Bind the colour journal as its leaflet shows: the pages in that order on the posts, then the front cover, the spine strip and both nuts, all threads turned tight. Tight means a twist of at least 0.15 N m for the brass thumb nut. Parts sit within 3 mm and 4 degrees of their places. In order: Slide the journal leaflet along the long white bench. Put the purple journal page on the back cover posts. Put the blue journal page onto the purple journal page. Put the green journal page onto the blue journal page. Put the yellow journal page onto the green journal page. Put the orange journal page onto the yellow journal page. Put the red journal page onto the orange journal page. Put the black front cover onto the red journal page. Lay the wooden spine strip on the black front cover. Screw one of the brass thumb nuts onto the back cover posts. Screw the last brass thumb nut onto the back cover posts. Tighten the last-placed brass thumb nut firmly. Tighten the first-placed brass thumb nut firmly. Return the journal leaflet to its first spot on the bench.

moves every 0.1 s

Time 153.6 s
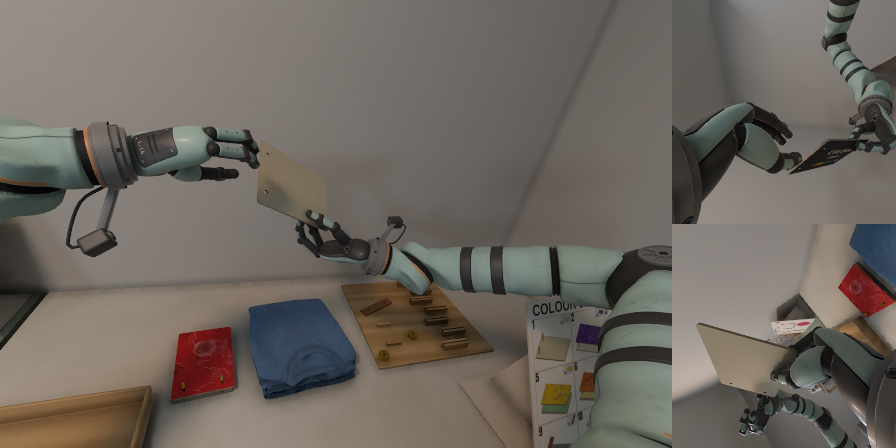C524 R496545355431429490428568514000t512533604i520542605m504546605e597531312 L474523339550534580427566517022t513478604i518443605m504443605e416545243 E460515

hold
hold
R499498498497493500500
R498497499494487500500
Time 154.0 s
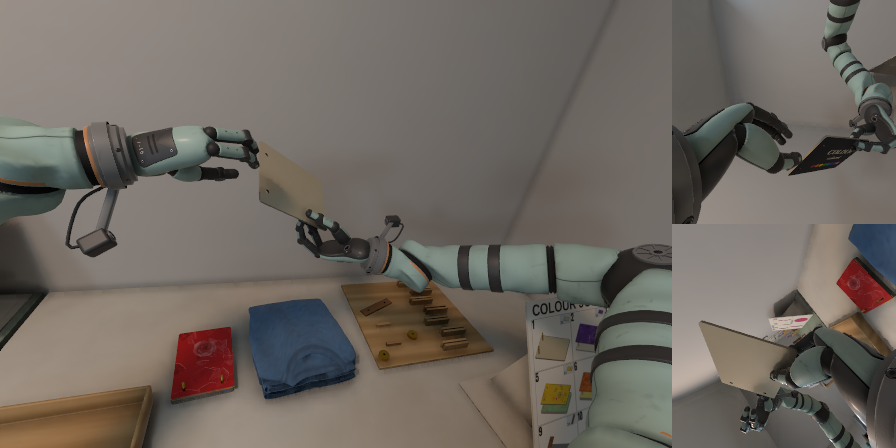C524 R496544355431428488428568510000t513533604i520542605m504545605e596531313 L474523339550534580426566517022t513478604i518443605m504443605e416545243 E460515

R497498499494486499500t504519492
R498499498496488499500
R499498498498493499500
hold
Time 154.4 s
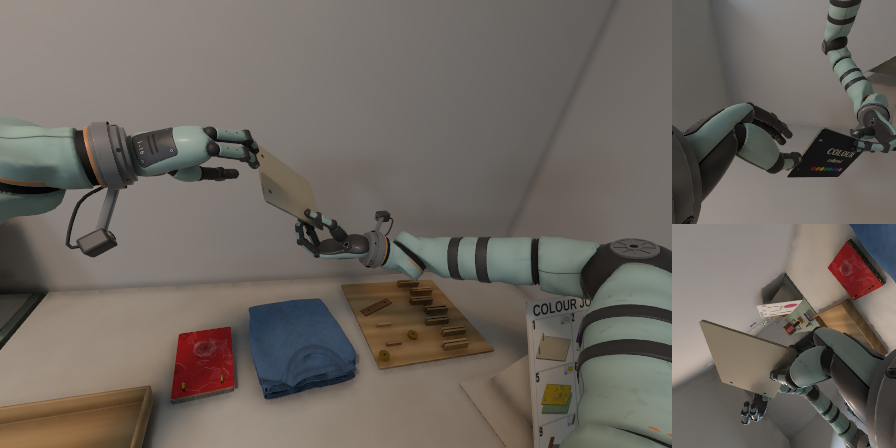C524 R495544355432429482429570493000t513533604i520542605m504545605e592531316 L474523338550534580427566517022t513478604i518443605m504443605e416545243 E460515

hold
hold
L503500502500498499500t500498500i500501500m500502500
L506502507499497499500t500496500i500503500m500504500
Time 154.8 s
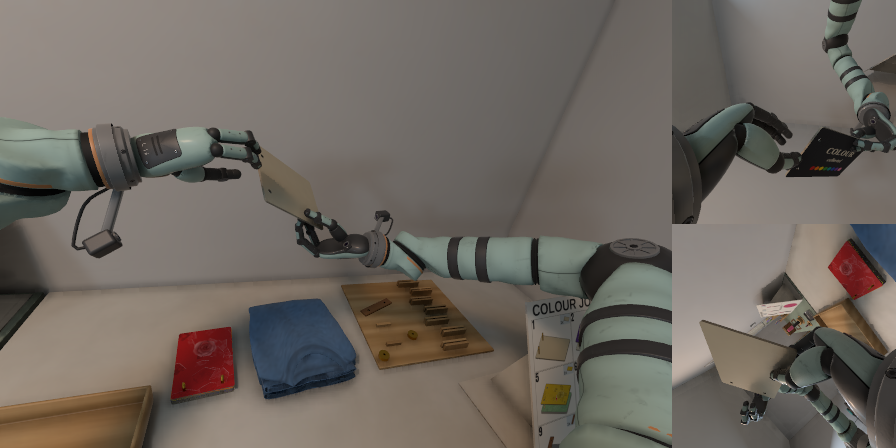C524 R495544355432429482429570493000t513533604i520542605m504545605e592531316 L475523340549534580427566516021t513477604i518444605m504444605e417545243 E460515

Rt505519492i497489495 L508504511498498499500
L510505513498499499500t500496500i500503500m500504500
L510505513499499499500t500497500i500503500m500504500
L508503510t500497500i500503500m500504500
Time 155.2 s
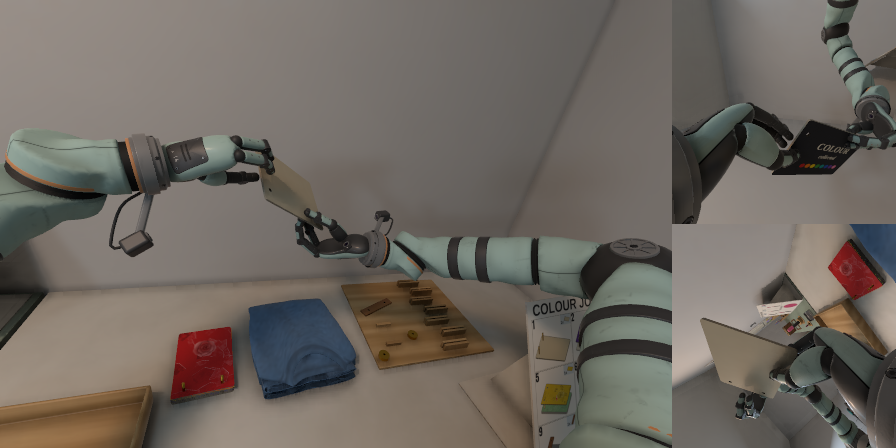C524 R495544355432429482428570493000t514533605i521542605m504545605e592531316 L478526346548536580428568513012t513473604i518447605m504449605e423545247 E460515

L504501505t499497500i500503500m500504500
L501500501t499497500i500503500m500504500
L500499498t500497500i500503500m500505500
Lt500497500i500504500m500505500
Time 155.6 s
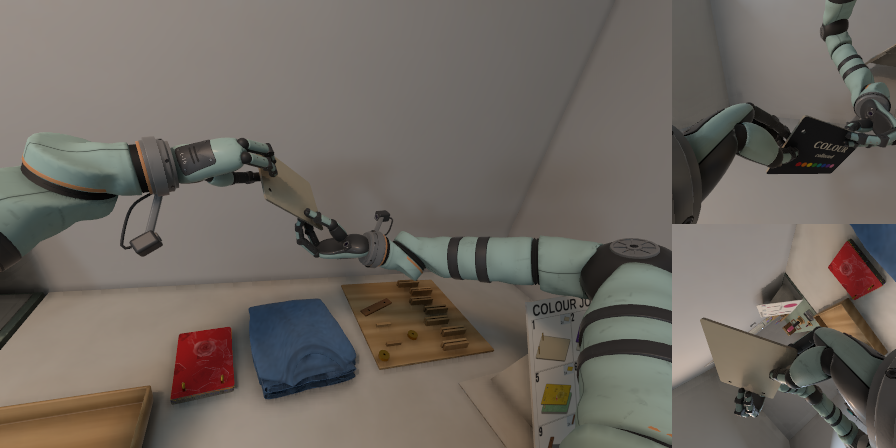C524 R495544355432429482428570493000t514533605i521542605m504545605e592531316 L479527348548536580428568513004t513470604i518451605m504454605e426545249 E460515

Lt500496500m500505500
Li500504500
L500498498t500501500i500504500m500500499
Rt505519492i495488495 Li500504501
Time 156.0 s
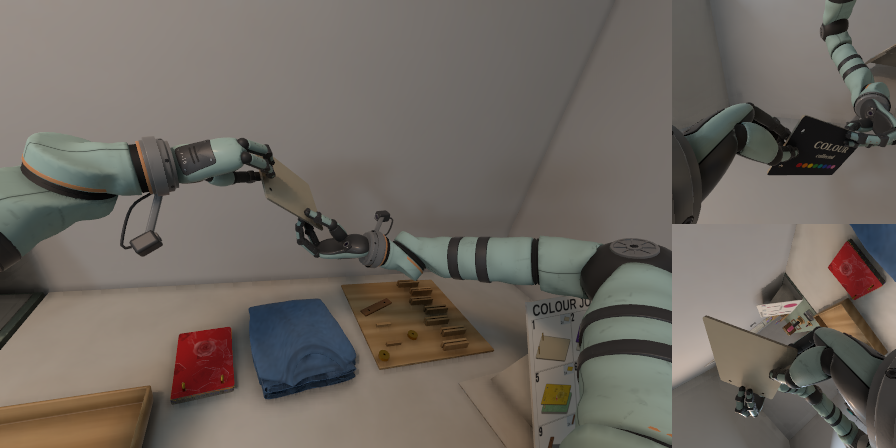C524 R495544355432429482428570493000t514533605i521542605m504545605e592531316 L479526348548536580427568513001t513469605i518455605m504455605e426545249 E460515

Lt500498499m500501499
Lt501491497i499503498m500504499
Lt502484495i499507496m500506498
Lt502481493i499509494m500507497
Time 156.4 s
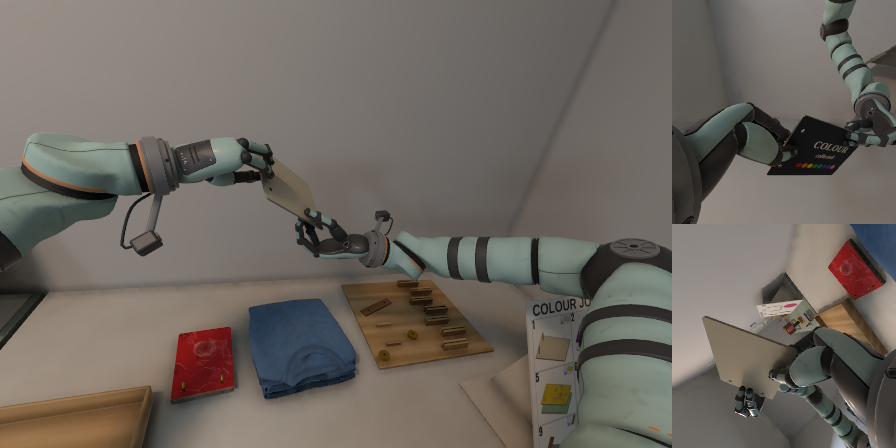C524 R495544355432429482428570493000t514532605i521541605m504544605e592531316 L479526348548536580427568513000t513468604i518456605m503456605e426545249 E460515

Ri495487494 Li499509495
Lt501484494
hold
Rt504515494i499491496m500496498 Lm501507497
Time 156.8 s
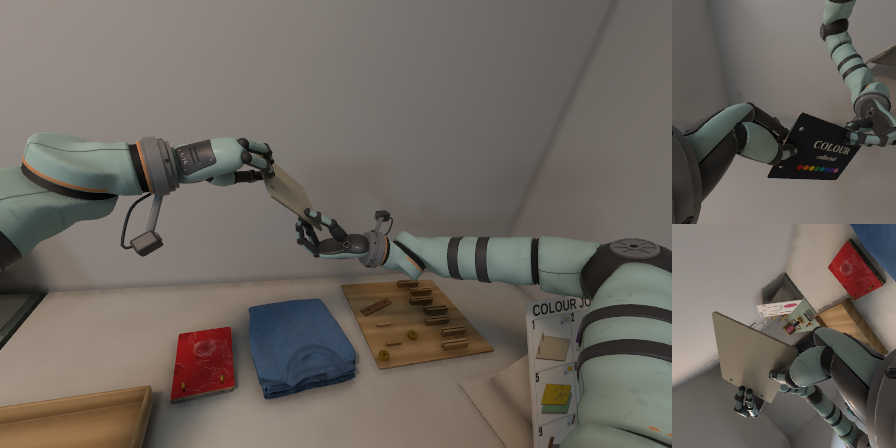C524 R495544355432429482428570493000t514533605i517543606m504544605e592531316 L479527348548536580427568513000t513466604i518455605m502457605e426545249 E460515

Rt501505499i500496499m500499500
R500497499t500499500i501500500m500501500 L500497497
R501497499t500498500i501500500m500502500 L500496497
R503499499t500498500i501501501m500503500
R510506500t500498500i500502501m500503500 L497501496501501502500
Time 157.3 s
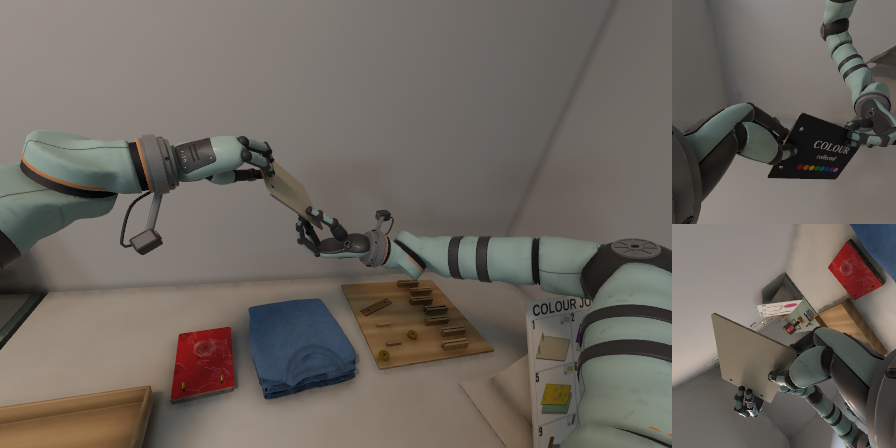C524 R496544355432429481428570493002t514530605i519544606m504546605e592531316 L479526348548536580427568513000t513466604i518455605m502457605e426545249 E460515

R516514503499500501500t500495500i500506500m500506500 L493507495503504506500
R516520507497501503500t499493499i499512499m500508500 L486518491505508512500t500485494m502508496
R511521511495503506500t499495499i499510499 L480529487508510518500
R499516516490506512500i499507499 L477535483510511522500
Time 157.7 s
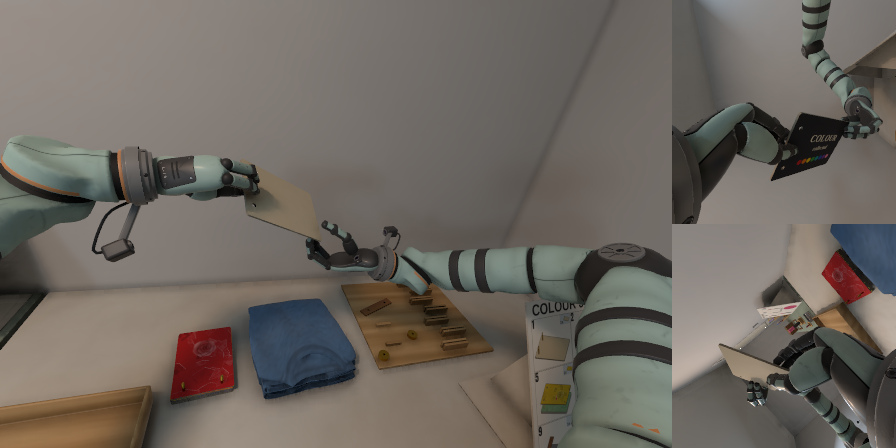C524 R502553359436425486425566491016t513524604i518553606m504554605e591534317 L473534345549538578419553525000t514467604i518455605m504458605e423545248 E460515

R488510521485509516500i500502500m499502500 L477538480510511525500
R484506523483512518500 L479539477510509526500t498483493i499509496m499505497
R485505522482513519500m499500500 L481539476510507527500
R487505521481514520500e475519515 L485539476510506528500
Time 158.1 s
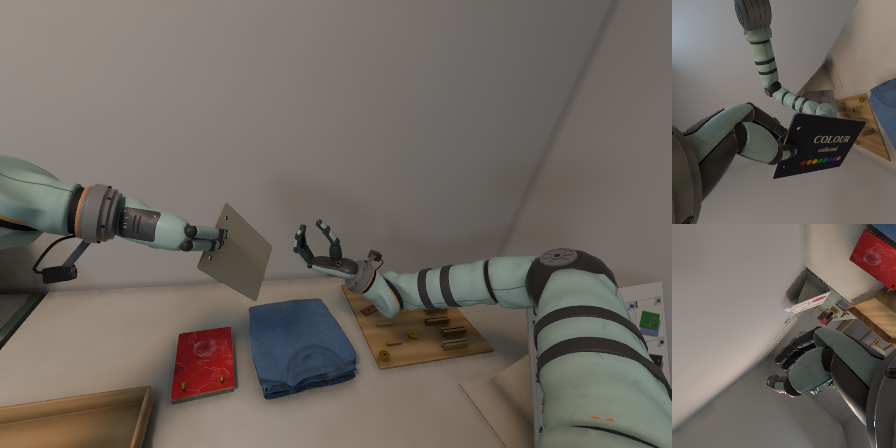C524 R497556370457411515410542491019t513524604i518555606m503555605e582541324 L464552336544544579410514542000t513467604i517456604m503457605e415546242 E460515

R489504520480515519500m500499500 L487538477510506528500m501507496
R491502519480515518500 L488538479510505528500
R493500517480515518500 L489538481509503528500
R496499515480516517500 L491538483509503528500
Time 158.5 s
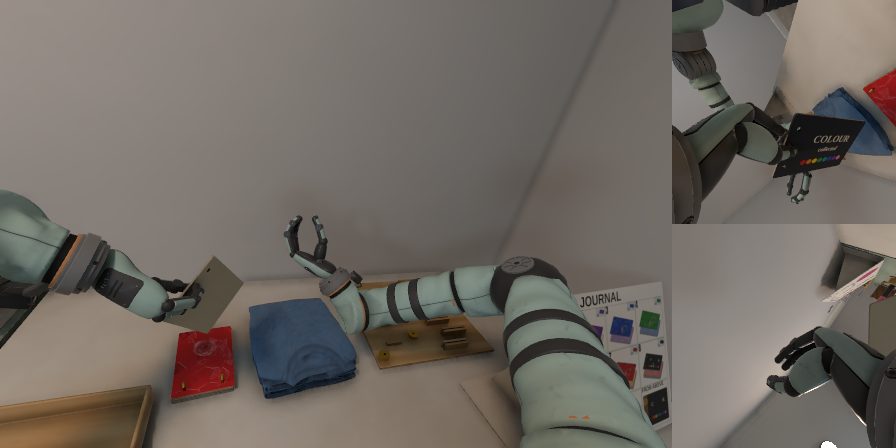C524 R494558380484411544402518502019t513524604i518555606m503555605e575548328 L459567329531547583415475546000t512467604i517456604m504457605e406545234 E460515

R497498512479516517500 L494537486509503528500
R499497510479515517500 L496537491510502528500
R500495508479515517500e486506504 L497537496510501528500
R501494506479515516500 L500537501510500528500i500508497m499508495
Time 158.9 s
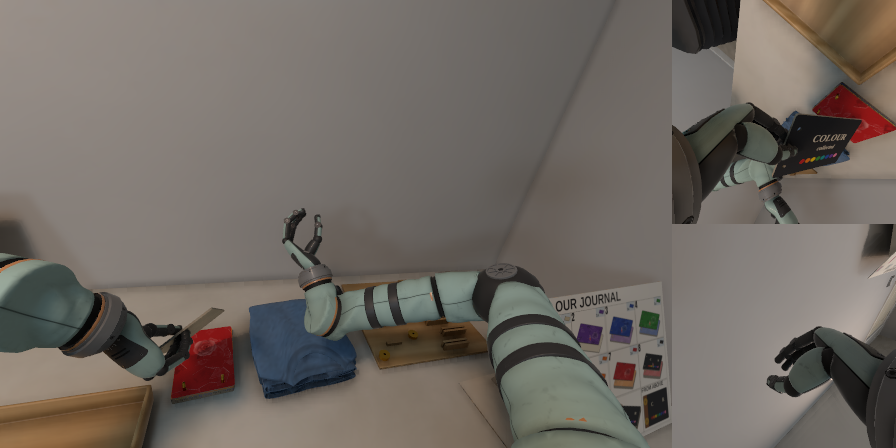C524 R495559387517429569403498522019t513524604i518555606m503554605e570552330 L456585325515544589436436542000t512467604i517456604m505457605e405540232 E460515

R501492503479514516500 L502538506509499528500
R502493500478513517500 L505539512509499528500
R503492497477512517500 L507537517510499527500
R502494495477510516500e490500502 L508536518509498524500
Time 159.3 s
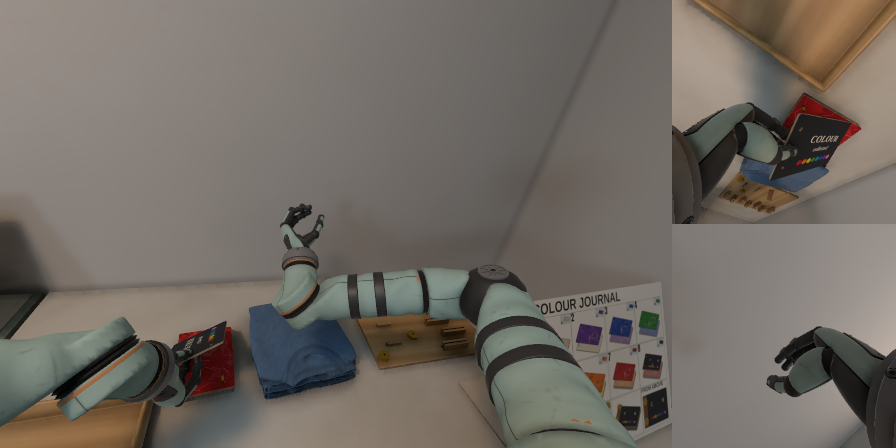C524 R497558389546462580412487545019t513524604i518555606m503554605e566554331 L457602329498534594468411532000t512467604i518455605m502458604e417537242 E460515

R502495493477509516500e490499502 L507533516507498520500
R502498492476508516500e491500502 L505526510505498513500
R502501491475507515500 L503518503503499506500
R501504492474505515500 L501508500
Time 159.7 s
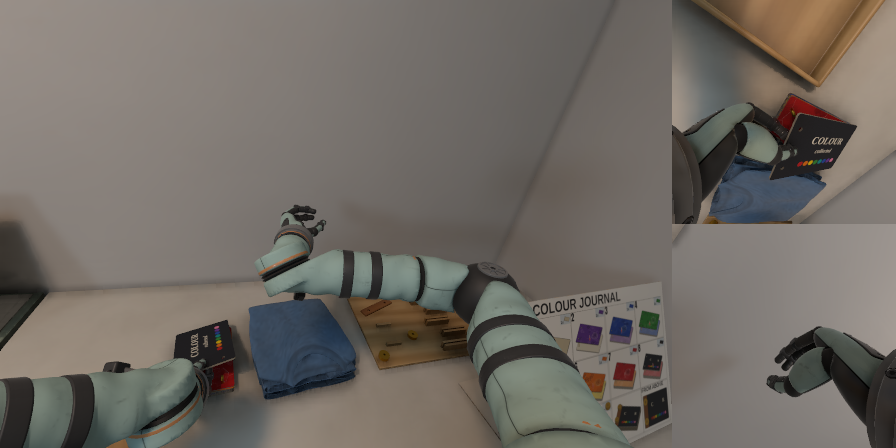C524 R499560386561509578423488562019t513524604i518555606m503554605e563554331 L459616336490523597492403523000t512467604i518456605m502458604e427544249 E460515

R501508493474503515500 L500501499500499500500
R502511495474502515500
R502513497474501515500e505494499
R502515499474500515500
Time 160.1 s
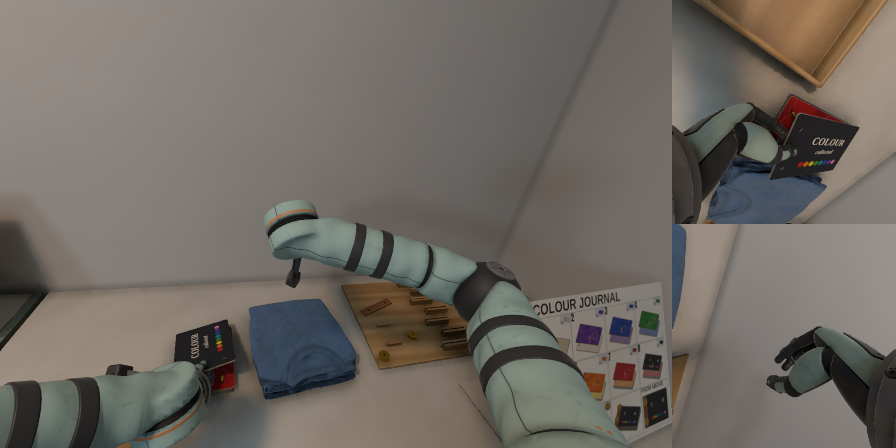C524 R499565384558547567426496567019t513524604i518555606m503554605e564552331 L459617336489523597492403523000t512467604i518456605m501458604e428545250 E460515

R503515501474499515500
R504515503475497516500
R505513506476497517500
R507511508476497517500 Lt499483493i499507497
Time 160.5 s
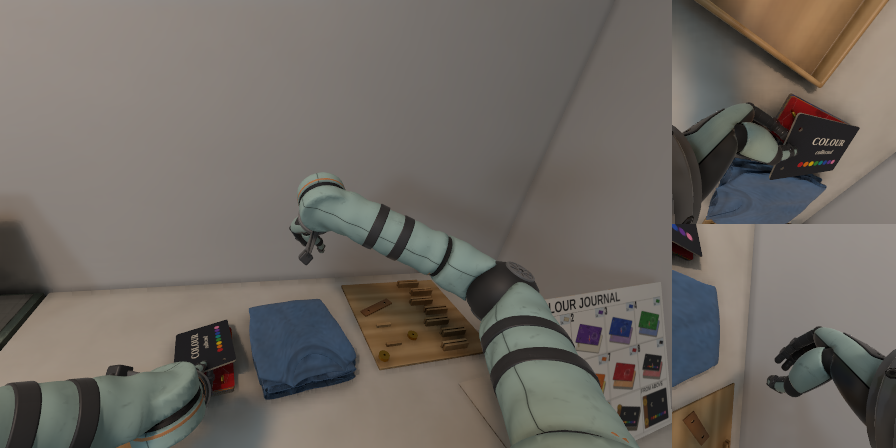C524 R500575385540583539424506564019t513524604i518555606m503554605e569551330 L459617336489523597492403523000t512467604i518456605m501458604e428545250 E460515

R509508509477496518500
R511504510479495520500
R513501511481496521500
R512498509485497517500 Lt499484493m503508495
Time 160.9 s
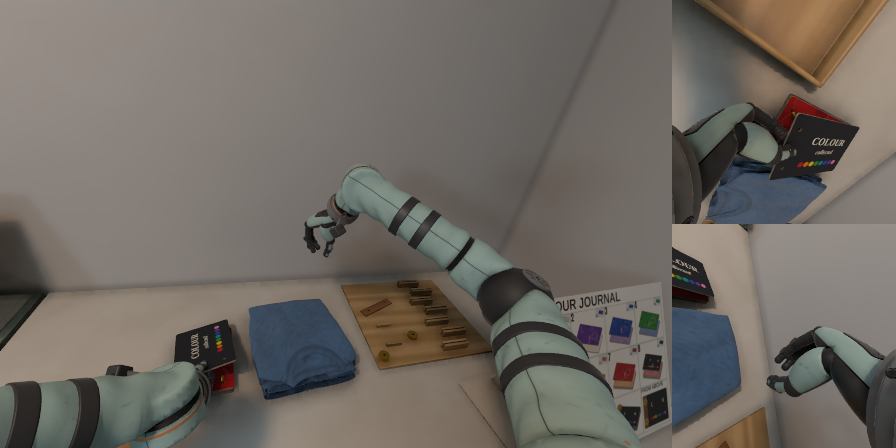C524 R503578389515598513419505558019t513524604i518555606m503554605e573553328 L459617336489523597492403523000t512467604i517455605m501458604e428545250 E460515

R509496506490497513500
R504496502495498507500
hold
hold
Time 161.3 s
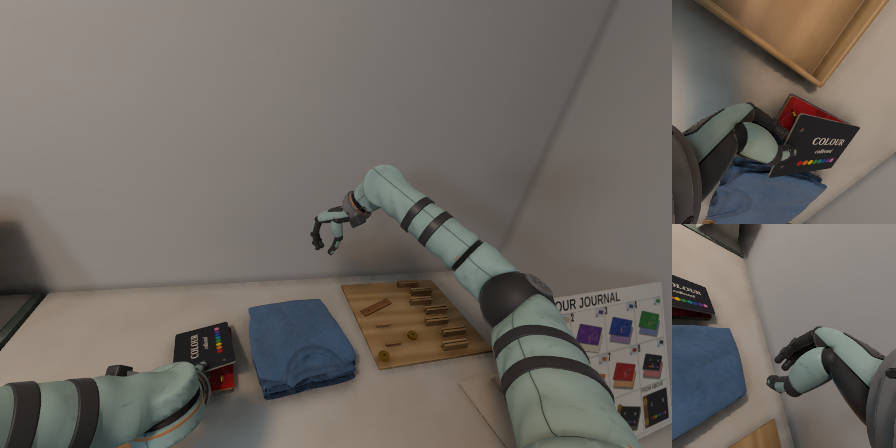C524 R505578391499600500416500554019t513524604i518555606m503554605e574554328 L459617336489523597492403523000t512467604i517456605m506457604e428545250 E460515

L499500497499502502500
L498501495497505504500
L498502495496506505500
L499503495495506504500
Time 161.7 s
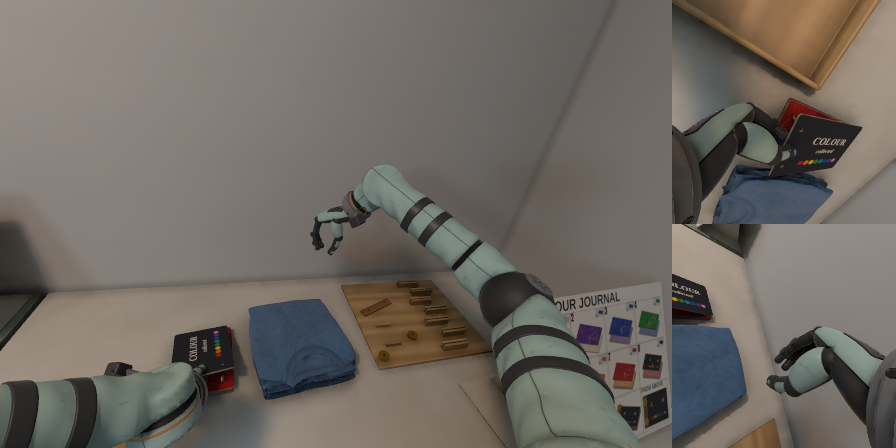C524 R505578391500600500416500555019t513524604i518555606m503554605e574554328 L458618335493527596498404527000t512467604i517456605m506457605e428544250 E460515

L499504496494505502500
L499505497494503501500
L500505498494501499500
L500504498494500498500
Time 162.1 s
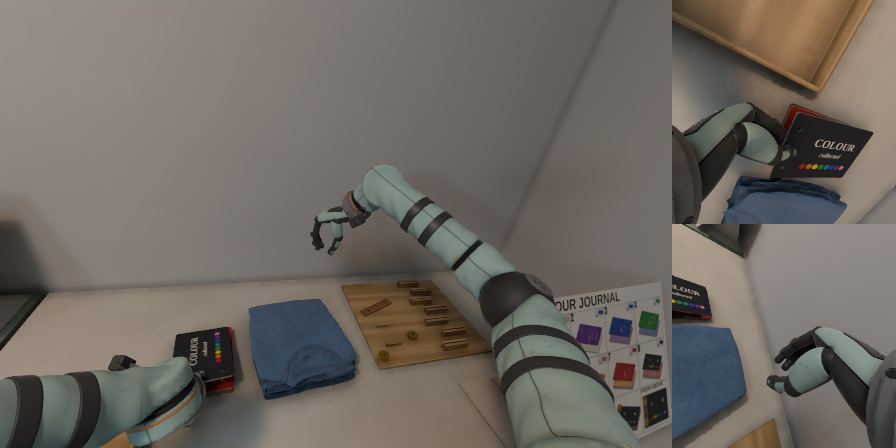C524 R505578391500600500416500555019t513524604i518555606m503554605e574554328 L458621334498534594501406534000t512467604i517456605m506457605e429544250 E460515

L500503498494500498500
L500502498494500498500
L499500499493500497500t500484493m498510494
L500500499493500497500
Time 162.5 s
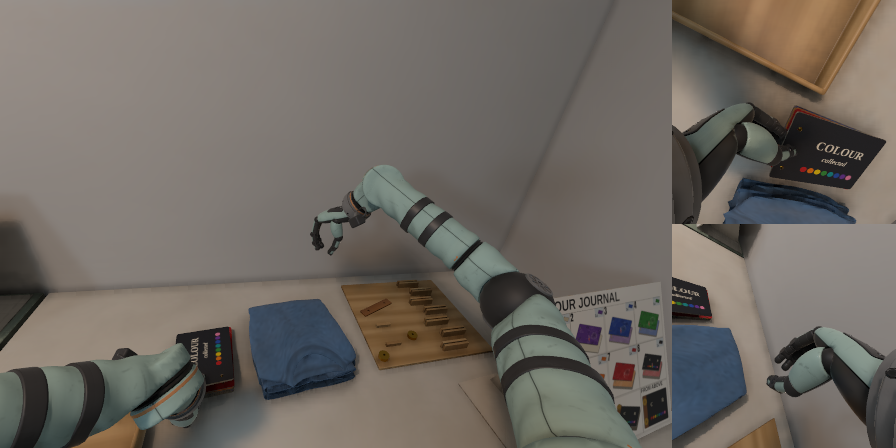C524 R505578391500600500416500555019t513524604i518555606m503554605e574554328 L458623334499543590498410543000t512467604i517456605m506457605e429546251 E460515

R500499499 L500500499494500498500
L500500499495500498500
hold
Lt501483493m498511493
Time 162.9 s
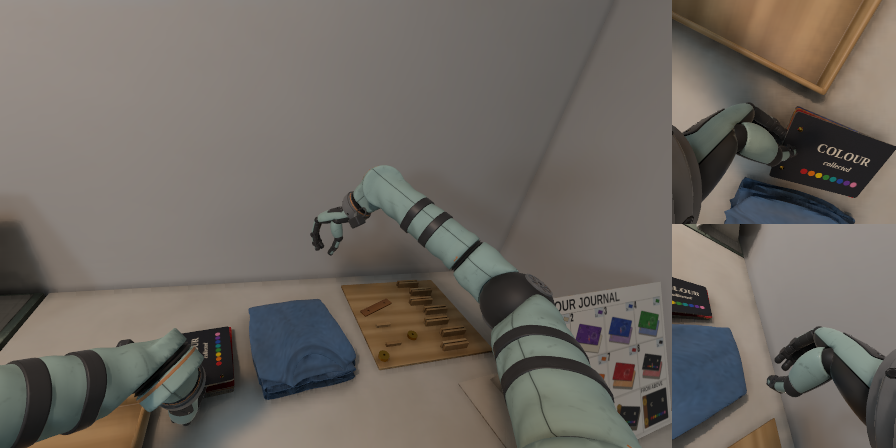C524 R505578391500600500416500555019t513524604i518555606m503554605e574554328 L458623334501551586495414550000t512467604i517456605m507457605e430547251 E460515

hold
hold
Lt503484494m502510495
hold
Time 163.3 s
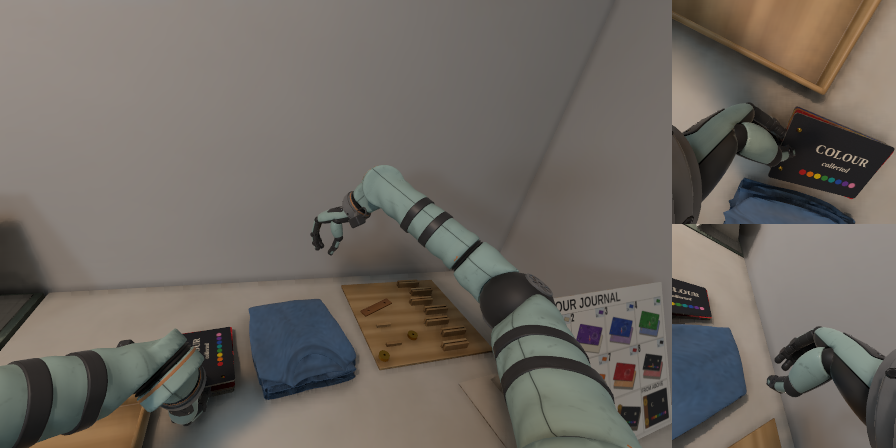C524 R505578391500600500416500555019t513524604i518555606m503554605e574554328 L458624334501551586495414550000t510467604i517456605m501456605e430547251 E460515

L500497498498500500500t502492498i500503499m502505498
L500497499496500499500t499500500i500501500m500500499
L500497499495500498500t500501500i500499500m500499499
L500497499493500497500t500502500i500499500m499499499
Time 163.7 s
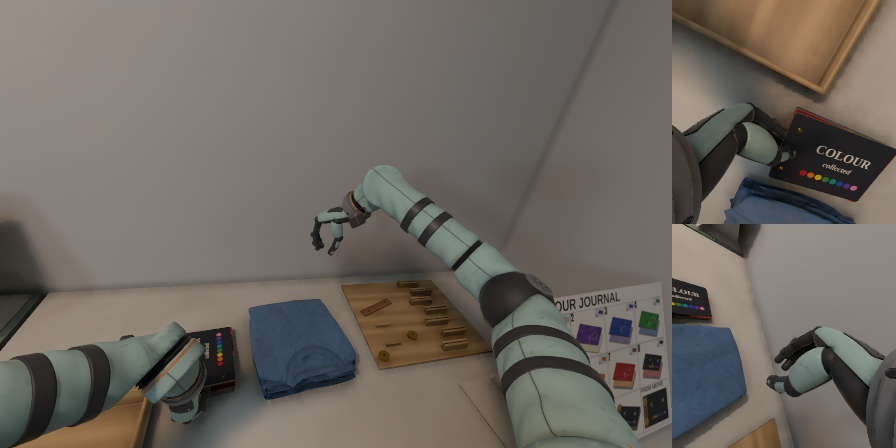C524 R505578391500600500416500555019t513524604i518555606m503554605e574554328 L458623334501555584494416555001t510468604i517454605m501454606e431547251 E460515

L499497499492500497500t500502499i500498499m500499499
L500497498492500497500t500503500i500497500m500498500
L501497496493500497500t501509500i500491500m500490500
L502497493494500497500t502511500m502488499
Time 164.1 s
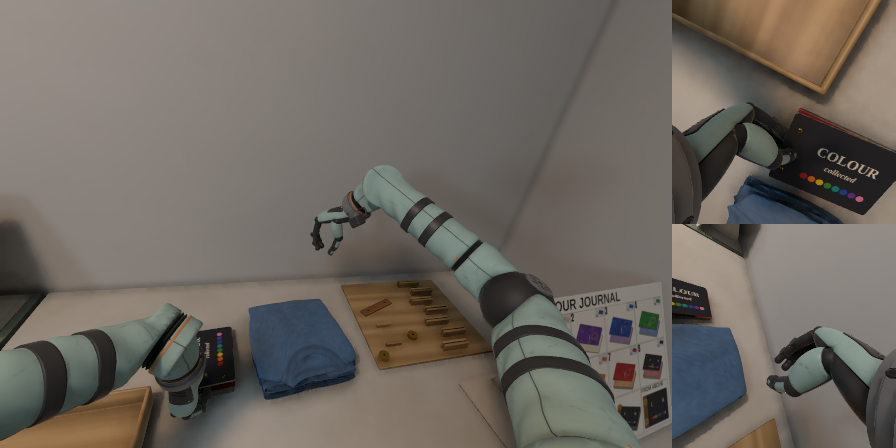C524 R505578391500600500416500555019t513524604i518555606m503554605e574554328 L458623334504564577490424564008t510472604i517451605m500451605e433549252 E460515

L504494488496500498500t502507500i500493500m502491499
L505490483498500499500t502502500i501494501m502497500
L505486483499500500500m502500501
L504484486
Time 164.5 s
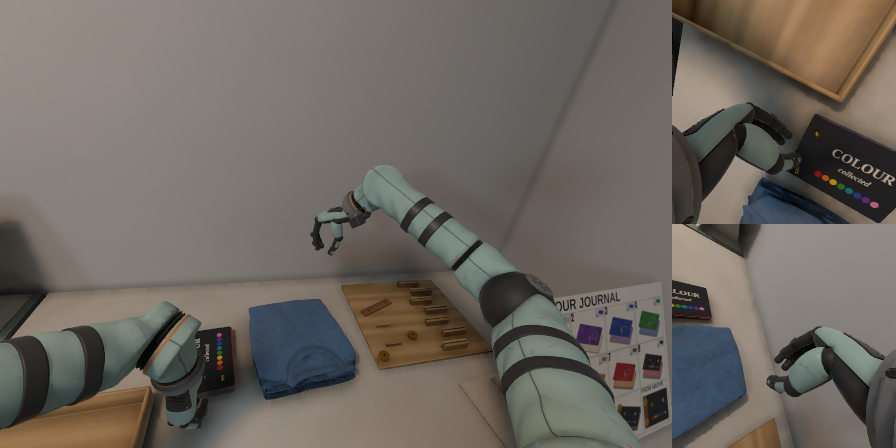C524 R505578391500600500416500555019t513524604i518555606m503554605e574554328 L460621329505567574488427567022t512478604i517444605m502442605e430545251 E460515

L503486491
hold
L500497498
hold
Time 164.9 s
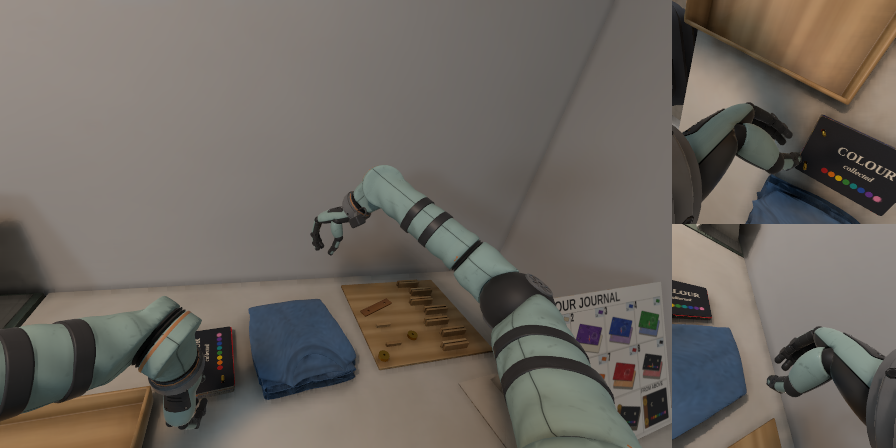C524 R505578391500600500416500555019t513524604i518555606m503554605e574554328 L461617326505567574489427568022t512478604i518443605m504443605e429542250 E460515

hold
L495485496499497498500t500506501i500494500m500494500
L489471495499494497500t500512501i500489500m500489500
L478467492498488494500t500517500i500484500m500484500
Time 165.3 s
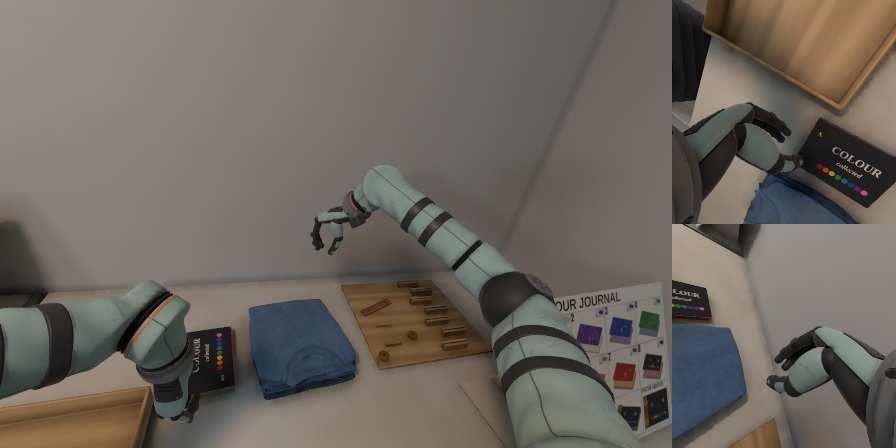C524 R505578391500600500416500555019t513524604i518555606m503554605e574554328 L459611325503568573484428568031t512482605i518438605m504438605e426538248 E460515

L467468489496482491500
L460471487495479489500
L457473487495477488500
L455473487495476488500
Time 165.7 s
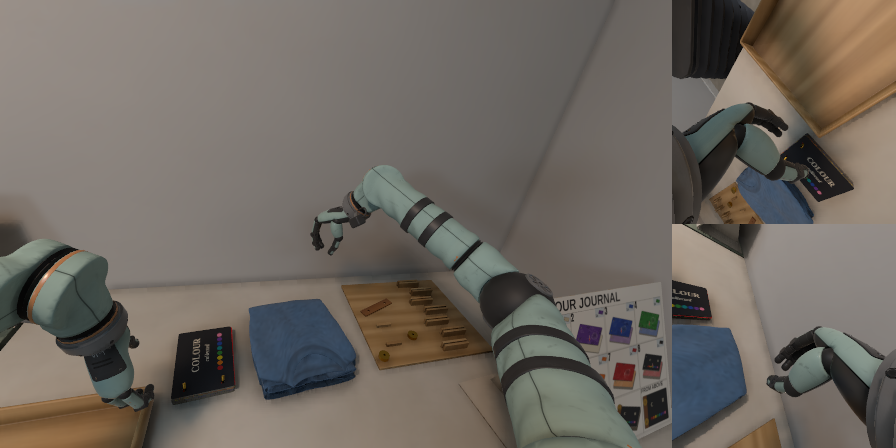C524 R505578391500600500416500555019t513524604i518555606m503554605e574554328 L440597319491573567449439560056t512495604i518426605m504426605e414533239 E460515

L456473487494476488500
L456473487494477488500
L456473487495477489500
L456473487495476489500
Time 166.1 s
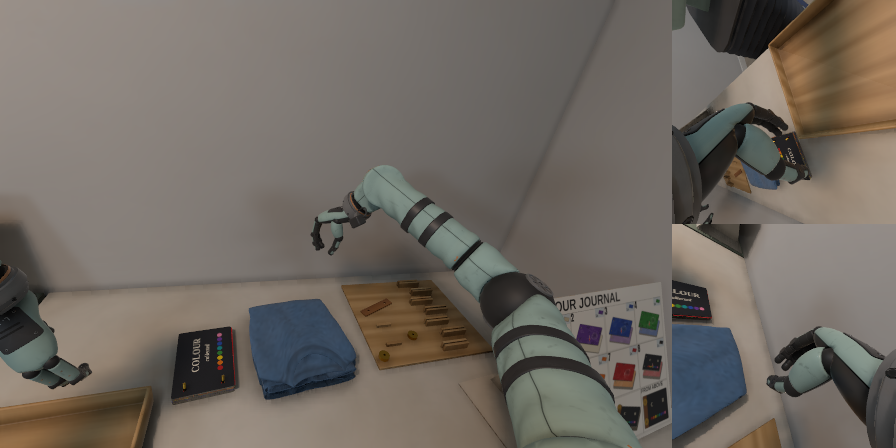C524 R506578391500600500416500555019t513524604i518555606m503554605e574554328 L420586314483581556421455541056t512495604i518426605m504426605e405530230 E460515

L456474487495476488500
L456474487495477489500
L458475488495478490500
L467480490496482492500
